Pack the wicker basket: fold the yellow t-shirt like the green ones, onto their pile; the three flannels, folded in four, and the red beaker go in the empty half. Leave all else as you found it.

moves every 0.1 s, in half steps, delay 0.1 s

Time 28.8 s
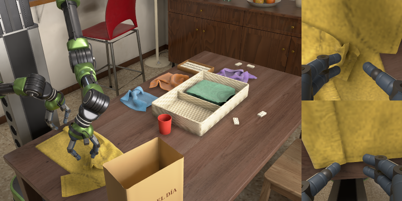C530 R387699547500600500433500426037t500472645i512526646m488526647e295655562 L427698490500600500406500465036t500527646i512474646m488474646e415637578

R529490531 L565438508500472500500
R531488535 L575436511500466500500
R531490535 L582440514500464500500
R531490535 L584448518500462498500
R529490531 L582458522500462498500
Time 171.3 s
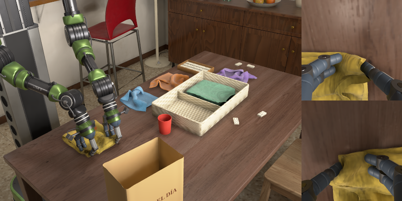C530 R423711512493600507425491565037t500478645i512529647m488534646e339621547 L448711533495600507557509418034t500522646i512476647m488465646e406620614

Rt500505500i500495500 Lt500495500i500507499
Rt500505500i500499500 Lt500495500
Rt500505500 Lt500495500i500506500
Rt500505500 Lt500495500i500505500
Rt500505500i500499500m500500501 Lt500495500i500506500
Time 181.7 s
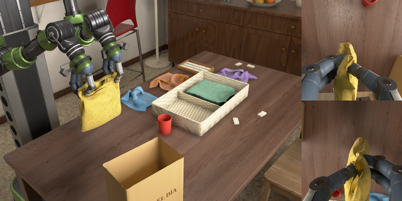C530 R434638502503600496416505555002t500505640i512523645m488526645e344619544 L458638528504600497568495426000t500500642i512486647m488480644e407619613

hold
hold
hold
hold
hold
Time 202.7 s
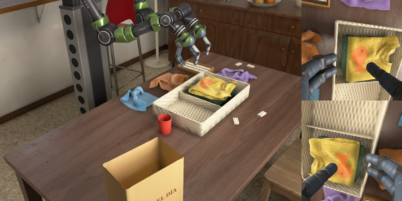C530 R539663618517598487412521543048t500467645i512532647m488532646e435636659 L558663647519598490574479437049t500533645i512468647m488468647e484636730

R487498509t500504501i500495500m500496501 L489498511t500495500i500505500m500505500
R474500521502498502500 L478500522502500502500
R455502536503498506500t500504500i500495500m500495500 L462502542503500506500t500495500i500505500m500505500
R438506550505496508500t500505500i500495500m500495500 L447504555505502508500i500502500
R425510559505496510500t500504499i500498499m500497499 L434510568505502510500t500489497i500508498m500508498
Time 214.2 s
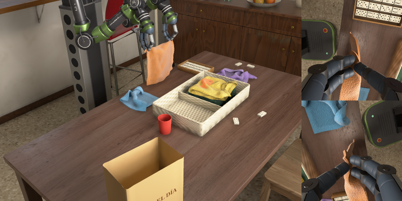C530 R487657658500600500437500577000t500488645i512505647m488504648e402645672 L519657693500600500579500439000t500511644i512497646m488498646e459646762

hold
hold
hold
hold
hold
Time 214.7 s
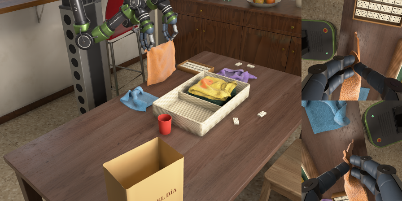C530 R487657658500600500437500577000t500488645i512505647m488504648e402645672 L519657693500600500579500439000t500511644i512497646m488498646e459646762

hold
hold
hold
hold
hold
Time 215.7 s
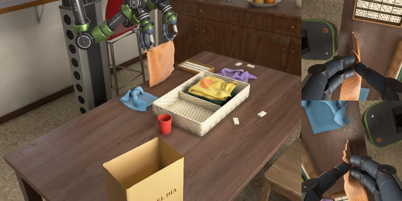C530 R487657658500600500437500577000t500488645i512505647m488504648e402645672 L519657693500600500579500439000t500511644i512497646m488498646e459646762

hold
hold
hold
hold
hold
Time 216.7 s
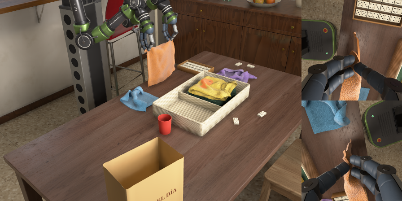C530 R487657658500600500437500577000t500488645i512505647m488504648e402645672 L519657693500600500579500439000t500511644i512497646m488498646e459646762

hold
hold
hold
hold
hold
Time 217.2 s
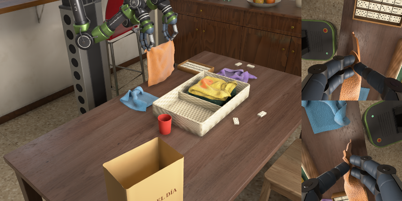C530 R487657658500600500437500577000t500488645i512505647m488504648e402645672 L519657693500600500579500439000t500511644i512497646m488498646e459646762

hold
hold
hold
hold
R498498500 L500504500
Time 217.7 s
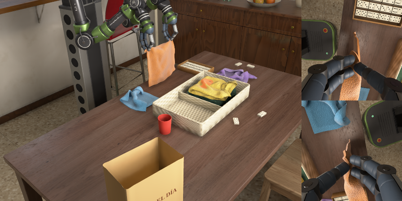C530 R487657658500600500437500577000t500488645i512505647m488504648e402645672 L519657693500600500579500439000t500511644i512497646m488498646e459646762

R500498500 L500510500
R502498498 L502520500
R504500496 L506526497
R507502491 L509530493
R511506489 L513532489
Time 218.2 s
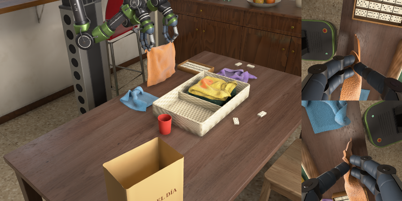C530 R488657657500600500437500577000t500488645i512505647m488504648e403645672 L520660693500600500579500439000t500511644i512497646m488498646e459646763

R519514484 L517530484
R522522480500500498500 L522528480
R526528477 L524526478
R526532475 L526526475
R524532478 L524526478
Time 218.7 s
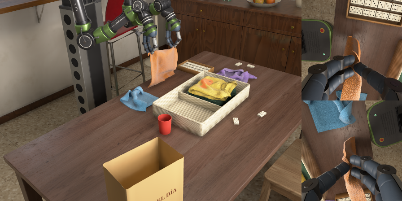C530 R492661654500600500437500577000t500488645i512505647m488504648e404645672 L524666689500600500579500439000t500511644i512497646m488498646e460646761

R524530478 L524528478
R522530480 L522530480
R522530480 L522530480
R522530480 L522530480
R522530480 L522530480
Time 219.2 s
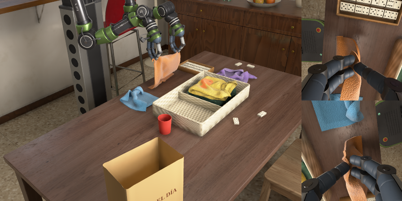C530 R497667649500600500437500577000t500488645i512505647m488504648e407645671 L529672685500600500579500439000t500511644i512497646m488498646e463646758

R520530480 L522530480
R520532480 L522530480
R520530480 L522532480
R522530480 L522532482
R522530480 L522530480
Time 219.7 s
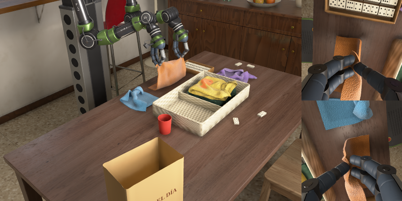C530 R502674645500600500437500577000t500488645i512505647m488504648e409645671 L534679680500600500579500439000t500511644i512497646m488498646e465645755

R522530480 L520530482
R518530482 L518528482
R517526484 L517526484
R513520489 L513518487
R509514491 L509514491
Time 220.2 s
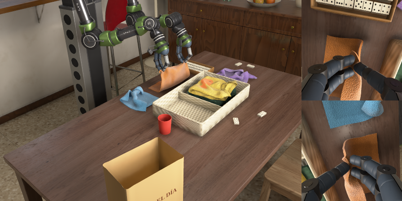C530 R506680641500600500437500577000t500488645i512505647m488504648e412644670 L538685676500600500579500439000t500511644i512497646m488498646e468645752

hold
L502504498
hold
R498500500
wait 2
R498504500 L498502500
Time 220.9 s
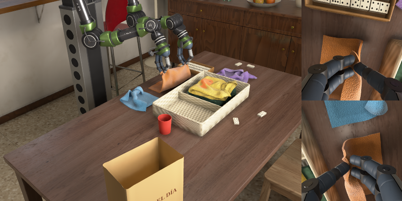C530 R507682640500600500437500577000t500488645i512505647m488504648e413644669 L540687675500600500579500439000t500511644i512497646m488498646e469644750

R498508502502500502500 L498506500502500502500
R496518502502500504500 L498514500504500504500
R496524504505500506500 L498518500505500506500
R494532505507500507500 L500524500507500507500
R493536507507500507500 L500528502507500507500
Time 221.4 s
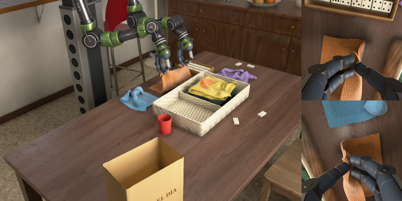C530 R507685640497600502437497577000t500488645i512505647m488504648e413644669 L539690675497600502579503439000t500511644i512497646m488498646e470644749

R493536509509500509500 L500530502509500509500
R491538511509500509500 L498530502509500509500
R489536511511500511500 L494528503509500511500
R485536513511500511500 L491530507509500511500
R483534516511500511500t500529483 L487530511511500511500
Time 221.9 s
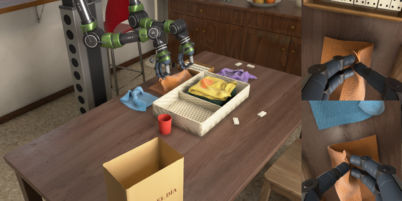C530 R505693642491599508437488577000t500488645i512505647m488504648e414644669 L539696676491599508578512439000t500511644i512497646m488498646e473643747

R481534516509500511500 L485528513511500511500
R480534518509500513500 L485526513511500513500
R480532518511500513500 L483526514511500513500
R480532520511500513500 L483524514511498513500
R480530518513500513500 L481524516511498513500
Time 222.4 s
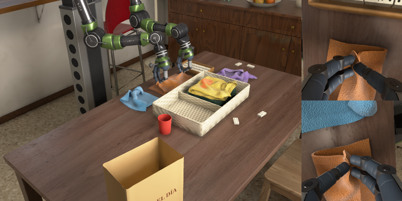C530 R501700645483597516438477575000t500488644i512505647m488504648e416643668 L536702678483597516577524440000t500511644i512497646m488498646e475642745

R478530520513500513500 L481522516511500513500
R478528520513500515500 L482522518511500513500
R478524520511500513500 L481520516511500513500
R482520518509500511500 L483516516511500511500
R483516516507500509500 L485512513509500509500
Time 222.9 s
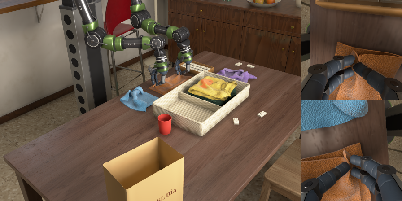C530 R497706650473593524441464573000t500488644i512505647m488504648e417643668 L533706682474594524574535443000t500511644i512497646m488498646e476642743

R487512511507500507500 L489508509507500507500
L491506507
L494502503
hold
hold
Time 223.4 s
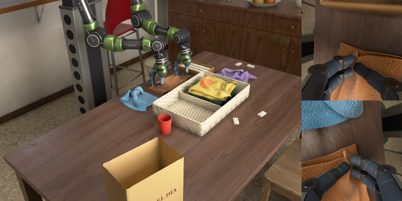C530 R495708651470591527443460571000t500488644i512506647m488504648e418643668 L531708683470591527573540445000t500511644i512497646m488498646e477641742

hold
R498502502 L498502502
R496506502 L498504502
R496508502 L496506502
R496508502 L496508502
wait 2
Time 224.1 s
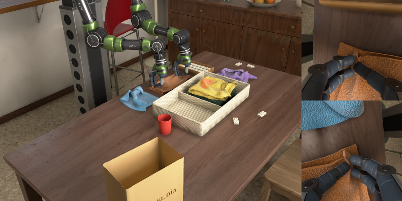C530 R495709652470591527443460571000t500488644i512506647m488504648e418643668 L531709683470591527573540445000t500511644i512497646m488498646e477641742

hold
L498500502
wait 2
R496498504t500525486i500479488m500477487 L496498502t500476486i500518489m500520488
R495496507t500510494i500495495m500495494 L494496505t500491495i500502497m500502496
R493496507t500491500i500514499m500515498 L493496507t500510500i500483500m500482500
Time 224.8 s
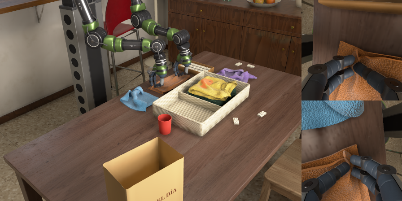C530 R495709652470591527443460571000t500488644i512506647m488505647e417643668 L530709684470591527573540445000t500510644i512496646m488497646e477642742

R493494507t500484502i500521500m500521499 L491494507t500518502i500477501m500478501
R493494507t500481503i500522500m500523500 L491494507t500520503i500476501m500475501
R493494509t500486502i500512501m500513501 L492494505t500516502i500487501m500486501
R493496509t500490501i500504500m500505500 L492496505t500512501i500496500m500495500
R493498507t500492500 L492496505t500510501
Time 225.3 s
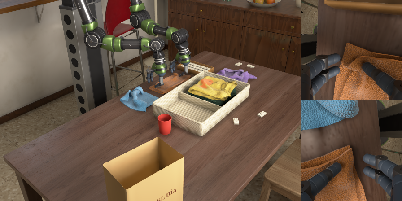C530 R494708653470591527443460571037t500473645i512528647m488527646e416643668 L529708685470591527573540445038t500528645i512472646m488472647e476642744

R495498507t500493501i500499500 L492496505
R495498507t500495501 L492496505
R493496507 L492498505t500504501
R493496507t500498501 L493496507t500502501
R493494507 L492494505t500501500
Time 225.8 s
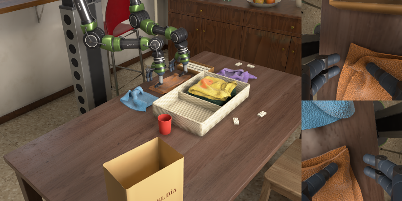C530 R493707654470591527443460571043t500468646i512527647m488527646e415644669 L528707686470592527573540445044t500533646i512472646m488473647e474643745

R495490507t500501500 L492490505t500499500
R494484505t500502500 L492484505t500498500
R494476505t500503500 L494476505t500497500
R494468505t500503499 L494466505t500496500
R494460505t500503499 L494460505t500496500
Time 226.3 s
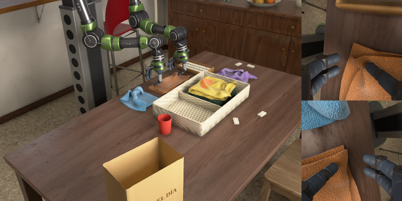C530 R492704655470591527443460571041t500469646i512527647m488527646e414644669 L527704687470591527573540445042t500532646i512472646m488473647e473643746

R494460505 L494458505
R494462503t500501500 L494462505
R496474502 L496474502
hold
hold
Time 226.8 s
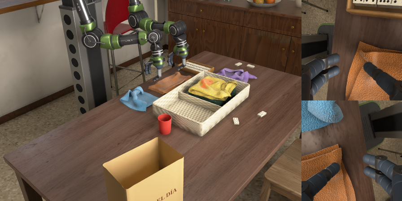C530 R491697656470591527443460571038t500472645i512527647m488527646e413644669 L526697687470591527573540445039t500528646i512472646m488473647e473643747

hold
hold
R500498500498506500500t500502500i500498500m500499500 L502496504500500498500
R502498498494512499500t500505499i500496499m500497500 L505492508498498498500
R504498496492520499500t500501500i500498500m500499500 L509486513497496494500
R503500494488526497500i500501500 L512482519495494494500
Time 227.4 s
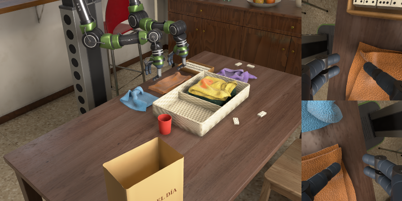C530 R491697656471592527444460573035t500474645i512525647m488526646e413644669 L526697687471592527573540445039t500528646i512472646m488473647e473643747

R505500491486532497500 L514478525495494490500
R507500489482536496500 L517476529495492490500
R509500487482540496500 L519474528495492488500
R509502487480542496500 L519474528495492488500
R509502487480542498500 L521474528495492488500
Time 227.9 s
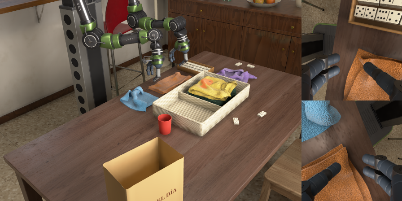C530 R493697654478595523462470587036t500473645i512526647m488526646e413644670 L530693692475594523578534447039t500528646i512472646m488473647e470644750

R509502489480542498500 L519476528495492488500
R509502489482542498500 L519478528495492490500
R509504489482542496500 L519478528495492490500
R507504489482542496500 L519476526493492489500
R507504491482542496500 L519476526493490489500
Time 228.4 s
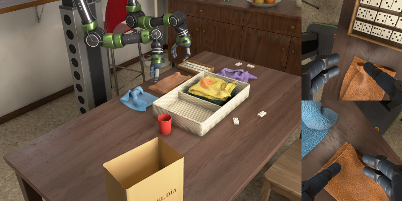C530 R495698651486598516490483598036t500473645i512526647m488526646e415643670 L534688697481597517583526451039t500528646i512472646m488473647e468645754

R507506491484544496500 L517478527493490489500
R507506489487544495500 L517478527493488489500
R507508487491546495500 L517480527493486489500
R507510487495546494500 L517478527493486489500
R507512489495546494500 L516478525493486489500
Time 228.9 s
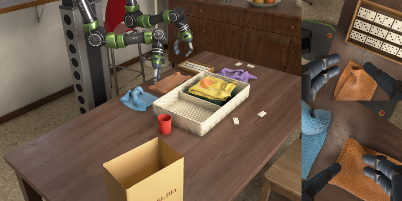C530 R497700649493599509520493598036t500473645i512526647m488526646e419643670 L538684703487599511588516456039t500528646i512472646m488473647e465645758

R507514489495546494500 L516480525493486487500
R507514489495546494500 L516482525491486487500
R505514489495544494500 L516482525491486487500
R505514489495542494500 L516482523493486489500
R505514491495536494500 L512484519493488491500
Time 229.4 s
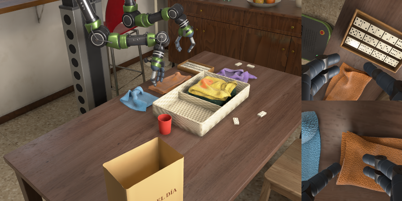C530 R499703646499600507550494586036t500473645i512526647m488526646e423642669 L543680707495600504593506465039t500528646i512472646m488473647e462646761

R503512494495530494500 L509488515495490492500
R502510496498522496500 L507492511495492494500
L503494508
R500502500500506500500
R498500500500502500500
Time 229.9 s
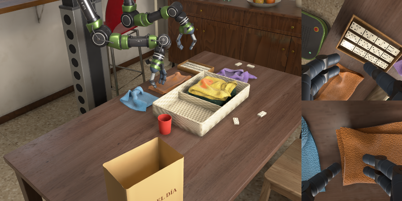C530 R500705645504600504567495574036t500473645i512526647m488526646e425641668 L545678710500600500596500471039t500528646i512472646m488473647e460646762

hold
R498498500
hold
R498500500
R500502502
R500506504
R502512504
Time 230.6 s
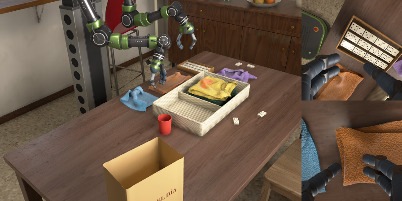C530 R500706645503600504567495574036t500473645i512526647m488526646e425641668 L545678710500600500596500471039t500528646i512472646m488473647e459646762

R502516504
R502520504
R500520502
R498520502
R498516500
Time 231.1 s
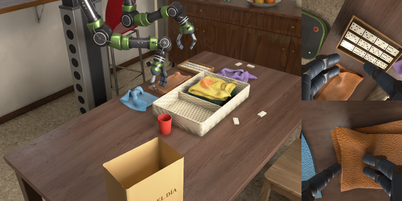C530 R501709646503600504567495574036t500473645i512526647m488526646e426640668 L545678710500600500596500471039t500528646i512472646m488473647e460646762

R498514500
hold
hold
hold
Rm500501501
Rt500499500
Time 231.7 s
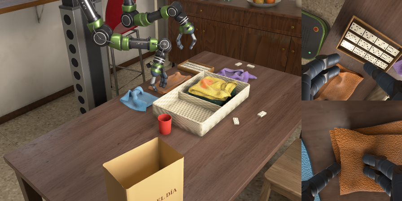C530 R501711646504600504567494574035t500473645i512526646m488526646e426640668 L545678710500600500596500471039t500528646i512472646m488473647e460646762

hold
Rt500504501i500497501m500497501
Rt500504500i500496500m500496500
Rt500505500i500496500m500495500
Rt500506500i500495500m500495500
Rm500495500
Rt500505500i500495500m500495500
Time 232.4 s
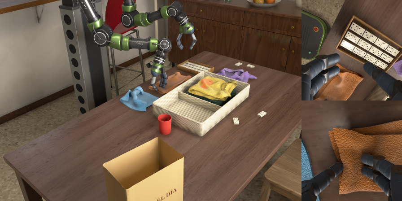C530 R501711646504600504567494574027t500478646i512523646m488522647e426640668 L545678711500600500596500471039t500528646i512472646m488473647e460646762

Rt500506500i500495500m500495500
Rt500506500i500495500m500495500
Rt500506500i500495500m500494500
Rt500507499i500495500
Rt500507499i500495500m500494500
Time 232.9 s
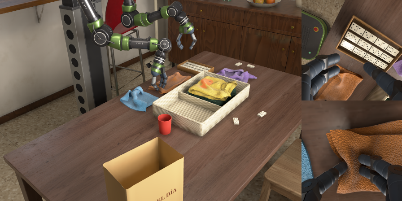C530 R501711646504600504567494574017t500484646i512519647m488518647e426640668 L545678711500600500596500471039t500528646i512472646m488473647e460646762

Rt500507499i500495500m500499500
Rt500506500i500495500
Rt500507500i500497500
Rt500503499m500498500
Rt500514493i500488496m500488497
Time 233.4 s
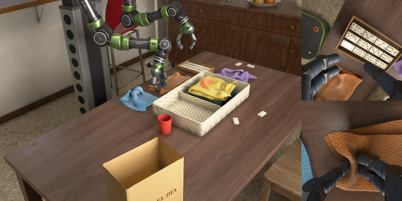C530 R501711646504600504567494574009t500491647i512517647m488517647e426640668 L545678710500600500596500471039t500528646i512472646m488473647e460646762

Rt500525485i500479491m500479492
Rt500531479i500473488m500474488
Rt500529480
Ri500476489
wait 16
R496496502500498500500
R499484506502498498500
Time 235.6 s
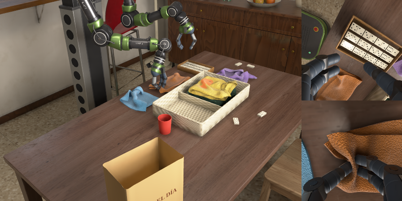C530 R501711646504600504567494574002t500494645i512513646m488515646e426640668 L545678710500600500596500471039t500528646i512472646m488473647e460646762

R501466510503494494500
R507448513505492489500
R510430517505486486500
R512420519504482484500
R514412519502478482500
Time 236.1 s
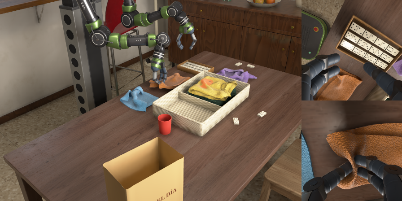C530 R503702648510599507562488577002t500494645i512512646m488515646e423641669 L545678710500600500596500471039t500528646i512472646m488473647e460646762

R514408517502474480500t500528481
R513408513500470478500
R513408509498468478500
R508414503494466482500
R506418499491466487500
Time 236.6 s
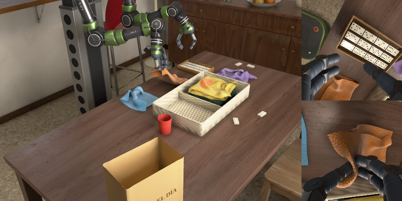C530 R506684651522597510544480588002t500495644i512513646m488515646e418643670 L545678710500600500596500471039t500528646i512472646m488473647e460646762

R502424496485464491500
R499428494483464494500
R497432490482464496500
R497434488482464496500
R497436486480464496500
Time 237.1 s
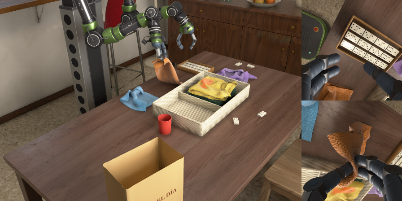C530 R507669650526596507520488597002t500495644i512512646m488515646e416643671 L545678710500600500596500471039t500528646i512472646m488473647e460646762

R495438484480464496500
R496442482482464496500
R498444480482464498500
R500442474484464501500
R503440468484464505500
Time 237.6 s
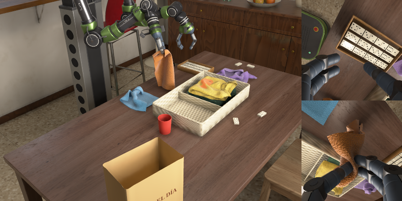C530 R507656646527596501494501600001t500495644i512512646m488515646e415644671 L545678710500600500596500471039t500528646i512472646m488473647e460646762

R506440459487464507500
R508442453487462509500
R509444445485462509500
R511448441485462509500
R514454434485462507500
